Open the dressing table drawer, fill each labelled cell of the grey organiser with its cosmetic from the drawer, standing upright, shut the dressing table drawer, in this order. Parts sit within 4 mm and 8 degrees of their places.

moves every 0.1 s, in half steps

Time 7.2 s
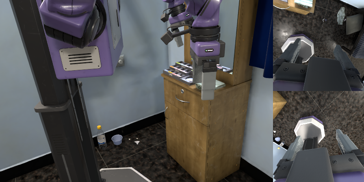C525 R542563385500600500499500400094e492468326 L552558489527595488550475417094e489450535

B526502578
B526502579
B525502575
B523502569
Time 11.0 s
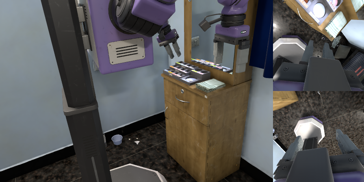C525 R571563421500600500532500405094e547468351 L546583525538592500582466455020e506452507

L503596519493462478500e605598493
L504604521492458477500e598606537
L503606519493458478500e582612568
L501608521493458478500e571620568
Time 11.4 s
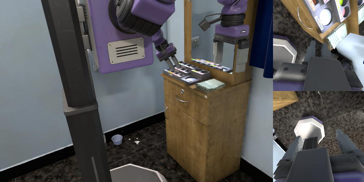C525 R570563421500600500532500405094e547468351 L546601529550587506585453477020e523470510

L496606519493458478500e561630553
L490606518491458479500e551636534
L484604515491456479500
L472602516491456479500
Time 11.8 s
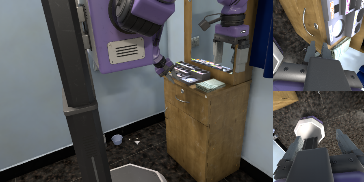C525 R570563421500600500532500405094e547468351 L545620532557580516581442501020e533494518

L468600516491456479500
L473600520490458478500
L488596522491460479500
L501580521494468483500
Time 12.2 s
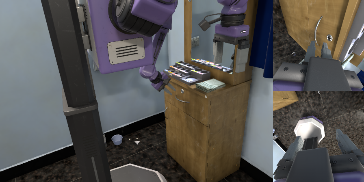C525 R570563421500600500532500405094e547468351 L541637535562574527570432524020e534518524

L509558518497476488500
L508530509498486494500
L504512502e498514497
hold
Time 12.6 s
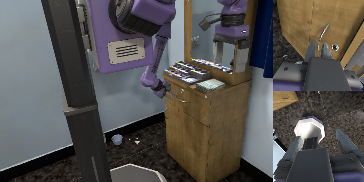C525 R570563421500600500532500405094e547468351 L542645538563571533562429533020e532526525

hold
hold
L518512502
L535524503
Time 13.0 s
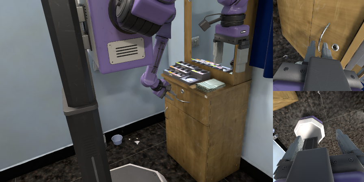C525 R570563421500600500532500405094e547468351 L543645538562571533563429533020e532526525

L545532507
L539530508
L532528508
L525524510
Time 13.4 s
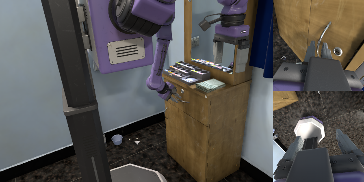C525 R570563421500600500532500405094e547468351 L550651539562571533563429533020e531530526

L516516506
hold
hold
L499500498497500499480
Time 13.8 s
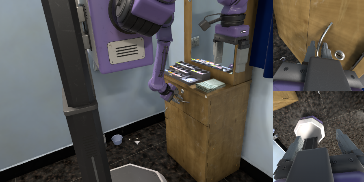C525 R570563421500600500532500405094e547468351 L552653540562571533563429533020e530531527

hold
hold
L497502499500500500500
L496502498
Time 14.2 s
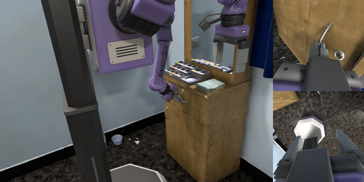C525 R570563421500600500532500405094e547468351 L552653540563571533563429533007e530531527

L487502494
L474502486
L456500476
L438500467
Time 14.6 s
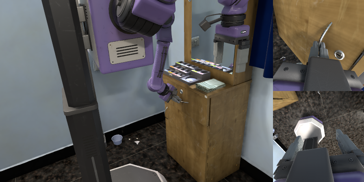C525 R571563421500600500532500405094e547468351 L550653538563570533562429532007e530532526

L421502459e500520471
L410502454498500501500e500526464
L399502447
L392502444
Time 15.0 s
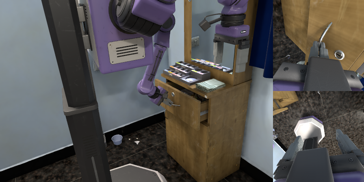C525 R571563421500600500532500405094e547468351 L535653531563570533562429532007e530536520

L389502443e486546471
L389502443e480550480
L391502442e475554480
L392500444e470558486
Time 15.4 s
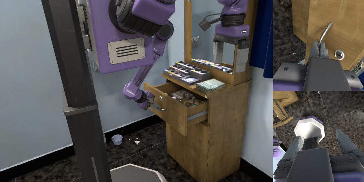C525 R571563421500600500532500405094e547468351 L517653521563570533562429532007e527545515

L399500447e469554482
L412500452e469550489
L431500464e473540496
L449500473e480530499
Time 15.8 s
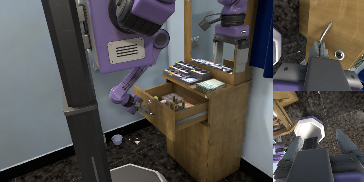C525 R570563421500600500532500405094e547468351 L501653513563570533562429532007e522554512

L470500484
L485500491498500501521
L485502491
L493500497
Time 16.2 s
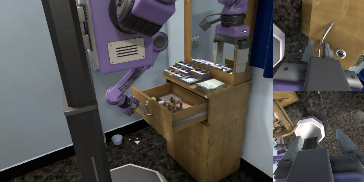C525 R570563421500600500532500405094e547468351 L497653511563571532563429533028e521556512

hold
hold
hold
hold
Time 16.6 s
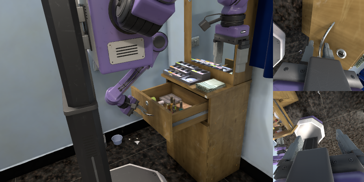C525 R570563421500600500532500405094e547468351 L497653511563571532563429533028e520556512

hold
L488486493502504503500e501498502
L477474484504512507500e502496503
L472466475505522511500e504492507
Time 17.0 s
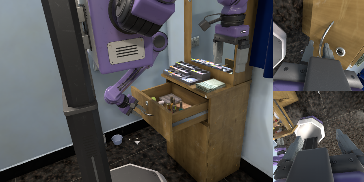C525 R570563421500600500532500405094e547468351 L495651510562572531565430531028e521556512

L474470471505532516500e508488505
L480476473508538519500e512484500
L485482477509540521540e514480500
L490484478509540521540e515476509
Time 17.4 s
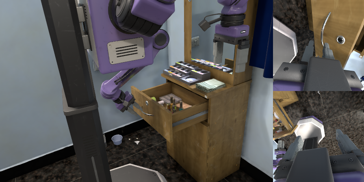C525 R570563421500600500532500405094e547468351 L491646505560577521577437513028e523553512

L494484480509540521540e515474526
L498482482508540519536e518468524
L500482486506540520500
L502482489506540520500
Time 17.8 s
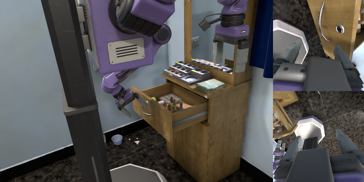C525 R570563421500600500532500405094e547468351 L491643502554583511584447490094e526548516

L506482494509540521500
L508482497509540521500
L508482502509540521500
L508482505507540522500
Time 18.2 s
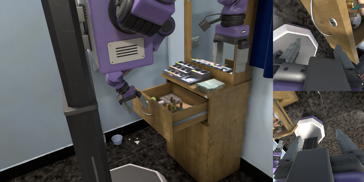C525 R570563421500600500532500405094e547468351 L492640501545589503585459466094e530538516

L509482506509540521500e518436517
L509484506509540521500e514436532
L509484506508540519500
L508484509506540520500
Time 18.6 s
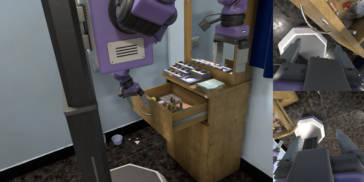C525 R570563421500600500532500405094e547468351 L493637502533594498578472444094e533527520

L508484512507540522500
L508484512509540521500
L508484512509538521500e506436491
L508484512509540521500e503436501
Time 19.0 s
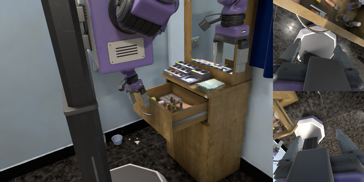C525 R570563421500600500532500405094e547468351 L495634504520598496564484425094e535515518

L509482513509540521500e502434499
L511480517509540521500e498438489
L516476521508538519500e498430489
L527466530506534517500e491420497
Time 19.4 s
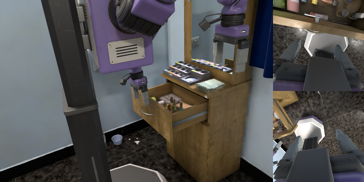C525 R570563421500600500532500405094e547468351 L497631507507600498545495411094e535504517

L542454542504528514500
L560444556504516509500
L573438565
L585438569
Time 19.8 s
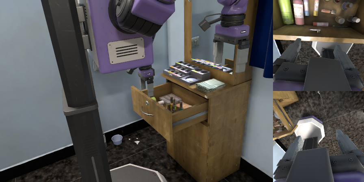C525 R570563421500600500532500405094e547468351 L506622516500600500534500406094e530486519

L590442565
L584454555
L568468542
L540482524
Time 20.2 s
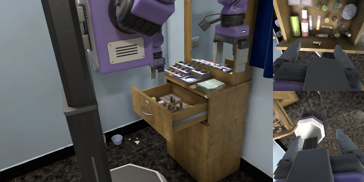C525 R570563421500600500532500405094e547468351 L521613526500600500534500406094e523474525

L519492511
hold
hold
hold
L495504489500498500500
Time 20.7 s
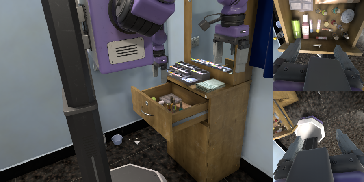C525 R570563421500600500532500405094e547468351 L523612527500600500534500406094e522473526

L494510476500494500500
L491526453500486500500
L494544435500478500460
L495564422500474500460
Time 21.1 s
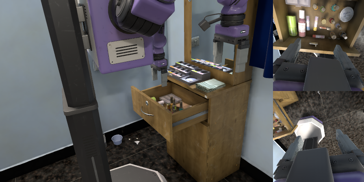C525 R570563421500600500532500405094e547468351 L522616521500600500541500409092e526477521

L500576416500472500460
L509582418499474498472
L516582425499476498500
L518574443
